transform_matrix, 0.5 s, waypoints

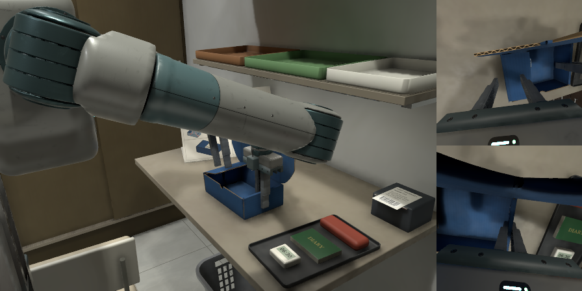R 583 11 39, 0 -2 -100, 5 -100 2, 9. L 573 240 88, 2 -26 -96, 5 -96 26, 62. Base. Camera 41 -753 581, 43 83 -35, 88 -48 -5
right matrix: 0.999 0.051 0.000 0.583 0.051 -0.999 -0.016 0.011 -0.001 0.016 -1.000 0.039; gripper: 0.009
left matrix: 0.998 0.051 0.025 0.573 0.056 -0.964 -0.262 0.240 0.010 0.263 -0.965 0.088; gripper: 0.062
base: 0.000 0.000 0.000

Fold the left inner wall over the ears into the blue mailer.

right matrix: 0.999 0.051 -0.002 0.583 0.051 -0.999 -0.005 0.011 -0.002 0.004 -1.000 0.040; gripper: 0.000
left matrix: 0.998 0.054 0.013 0.575 0.056 -0.986 -0.160 0.217 0.004 0.160 -0.987 0.067
